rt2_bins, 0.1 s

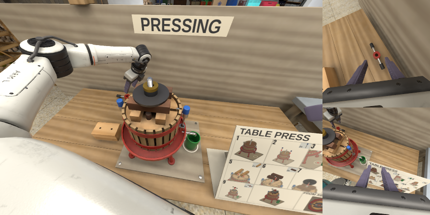R 350 -176 400, 45 21 -87, 42 -91 0, 38. L 573 425 120, 4 50 -86, 100 -9 -1, 64. Base. Camera 144 31 529, 63 27 -73, 39 -92 0

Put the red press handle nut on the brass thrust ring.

0 128 128 128 128 128 128 179 130 132 119 128 129 142 127 128 128 128
